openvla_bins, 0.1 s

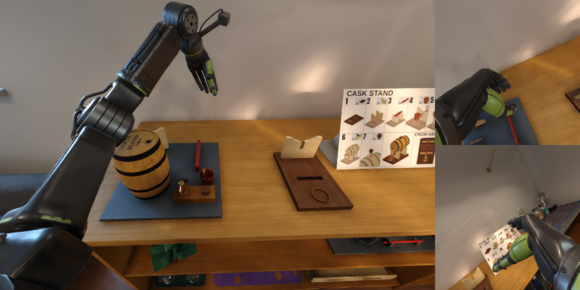R 556 110 93, -32 -45 83, 83 -55 2, 96, tips 15 -12 123, 21 106 124, 4 106 125, -13 107 122, -28 104 102. L -12 -191 581, 32 82 47, 2 49 -87, 40, tips 15 -19 124, 21 -74 126, 4 -74 125, -13 -75 122, -27 -77 109. Base. Head 18 38. Camera 487, 0 -78 -62

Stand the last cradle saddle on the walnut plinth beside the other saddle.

128 128 128 128 128 128 255 128 128 128 128 128 128 128 128 128 128 128 128 128 128 128 109 129 130 128 129 126 107 128 128 128 128 128 128 128 128 128 128 128 128 128 128 128 128 128 128 128 128
